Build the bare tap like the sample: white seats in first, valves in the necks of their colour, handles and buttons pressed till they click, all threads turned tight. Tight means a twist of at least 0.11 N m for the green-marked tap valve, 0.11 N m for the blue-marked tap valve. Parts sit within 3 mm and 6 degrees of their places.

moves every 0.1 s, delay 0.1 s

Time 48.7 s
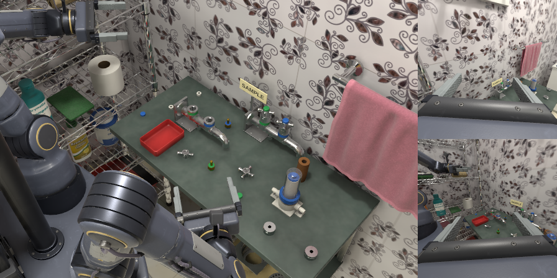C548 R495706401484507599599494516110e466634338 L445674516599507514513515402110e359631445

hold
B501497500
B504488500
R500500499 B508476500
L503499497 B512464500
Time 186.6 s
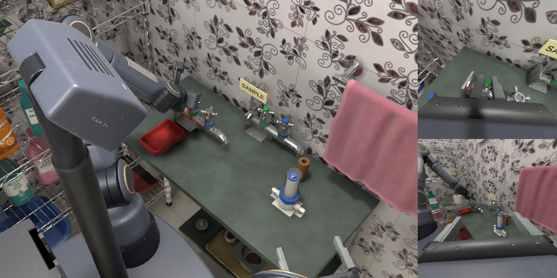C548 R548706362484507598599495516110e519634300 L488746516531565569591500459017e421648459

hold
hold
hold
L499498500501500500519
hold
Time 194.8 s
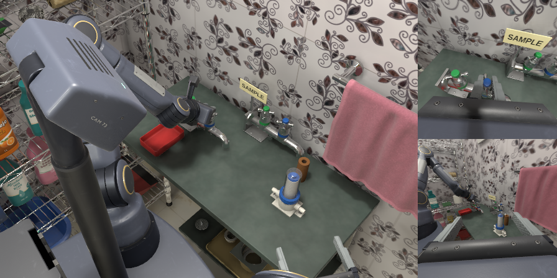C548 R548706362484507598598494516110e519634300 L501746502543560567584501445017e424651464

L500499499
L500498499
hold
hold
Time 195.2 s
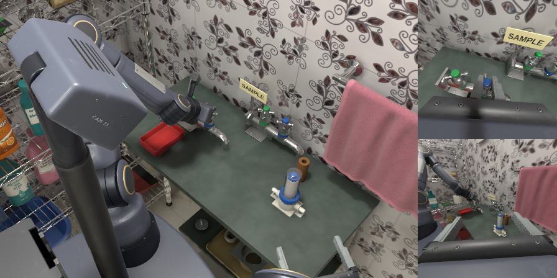C548 R548706363484507598599495516110e519634300 L501746502542563565584500445017e425650462

hold
L500497499500500500540
L500497499500500500540
L500497499501500499540
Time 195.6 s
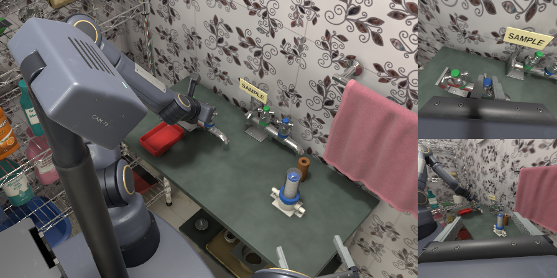C548 R548706363484507598599494516110e519634300 L501746502542563565584500446017e425650462

L500497499501500499540
L499499499500500500539
hold
hold
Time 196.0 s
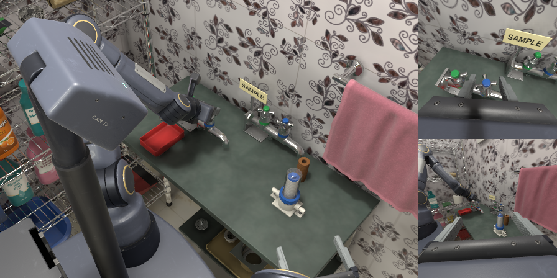C548 R548706362484507598599494516110e519634300 L501745502542563565584500445056e425649462

hold
L498492498
L497480496
L495469492
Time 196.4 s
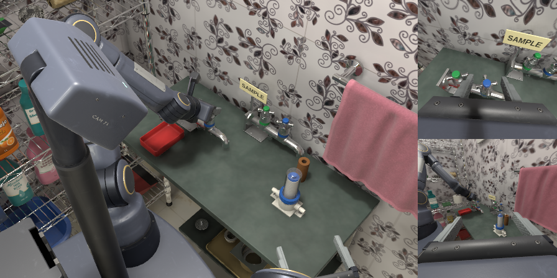C548 R548706363484507598599494516110e519634300 L501741502542563565584500446060e424646458

L492463487
L489460483
L488461481
L489468483
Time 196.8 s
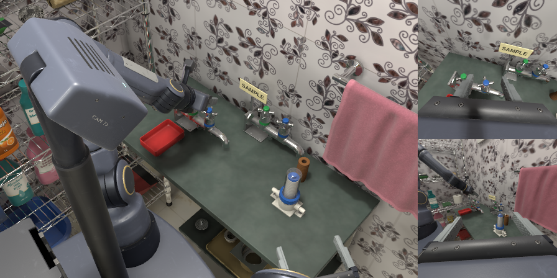C548 R548706362484507598598494516110e519634300 L497727496542563565584500446060e422636440

L491475486
L495485491
L498494497
hold
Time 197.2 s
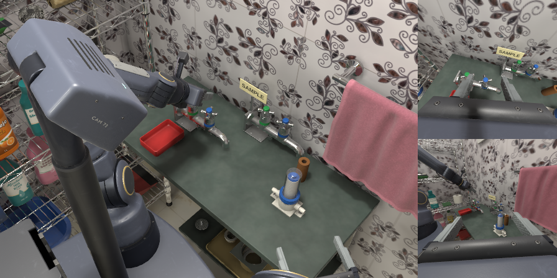C548 R548706362484507598599494516110e519634300 L494718491542563565584500446060e420630419

hold
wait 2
L499500500
L498501500
L497501500
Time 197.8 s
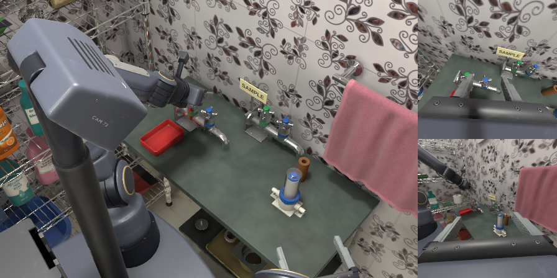C548 R548706362484507598599494516110e519634300 L494718491542563565584500446060e420630420

L498500500
hold
hold
hold
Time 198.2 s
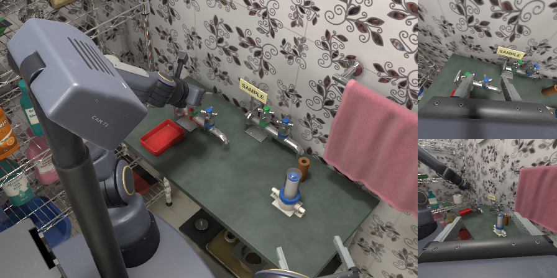C548 R548706362484507598599494516110e519634300 L494718491542563565584500445060e420630420

hold
hold
hold
hold
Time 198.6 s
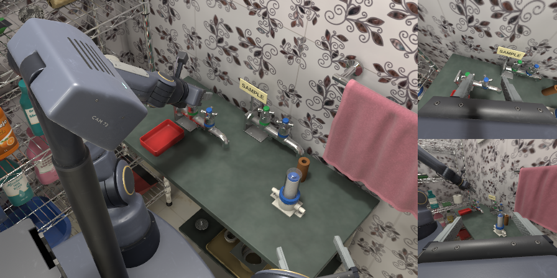C548 R548706362484507598599494516110e519634300 L494718492542563565584500446060e420630420

hold
hold
hold
hold
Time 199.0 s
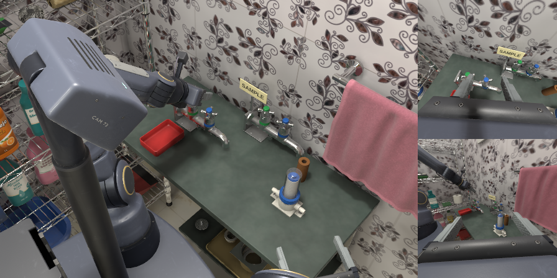C548 R548706362484507598599494516110e519634300 L494718492542563565584500446060e420630420

done
